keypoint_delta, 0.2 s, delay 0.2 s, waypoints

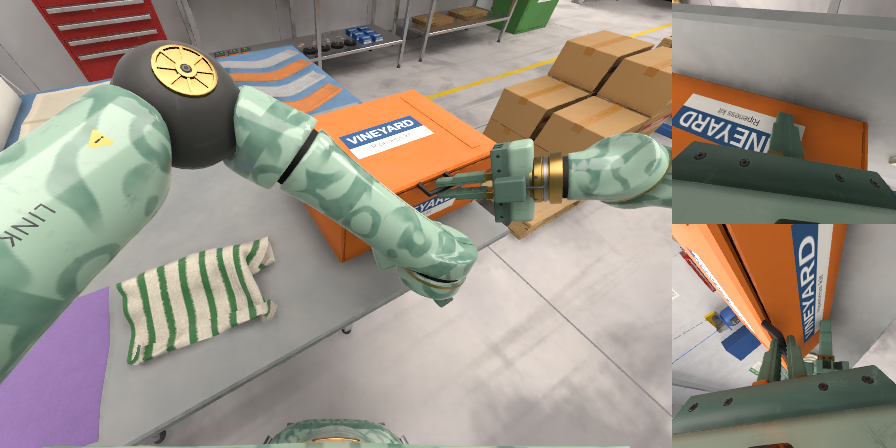R 186 314 328, -78 49 38, 26 82 -51, 10. L 112 423 303, -2 74 68, -96 19 -23, 0. Base. Head 0 52. Camera 469, 0 78 62, 100 0 0

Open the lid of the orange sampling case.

R501493501499502496497494500 L499502506499500499498500499 B500500500 E502500
